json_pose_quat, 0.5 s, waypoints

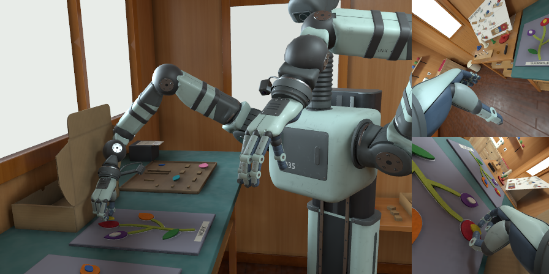R 481 -411 26, 2 0 -100, 83 56 1, 5, tips 14 25 91, 16 50 92, 5 37 57, -8 35 51. L 504 164 291, 0 0 -100, -100 0 0, 81, tips 13 10 103, 18 -89 104, 3 -89 105, -11 -90 102. Base. Camera 971 526 475, -67 -71 -21, -72 69 -3
{"right": {"position": [0.481, -0.411, 0.026], "rotation": [0.007, 0.470, 0.883, 0.004], "gripper": 0.005, "thumb": [0.014, 0.025, 0.091], "index": [0.016, 0.050, 0.092], "middle": [0.005, 0.037, 0.057], "ring": [-0.008, 0.035, 0.051]}, "left": {"position": [0.504, 0.164, 0.291], "rotation": [0.000, -0.707, 0.707, 0.001], "gripper": 0.081, "thumb": [0.013, 0.010, 0.103], "index": [0.018, -0.089, 0.104], "middle": [0.003, -0.089, 0.105], "ring": [-0.011, -0.090, 0.102]}, "base": [0.000, 0.000, 0.000]}

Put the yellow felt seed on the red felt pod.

{"right": {"position": [0.482, -0.413, 0.020], "rotation": [0.008, 0.481, 0.877, 0.006], "gripper": 0.000, "thumb": [0.014, 0.027, 0.089], "index": [0.015, 0.047, 0.091]}, "left": {"position": [0.504, 0.165, 0.292], "rotation": [0.001, -0.707, 0.707, 0.000]}, "base": [0.000, 0.000, 0.001]}
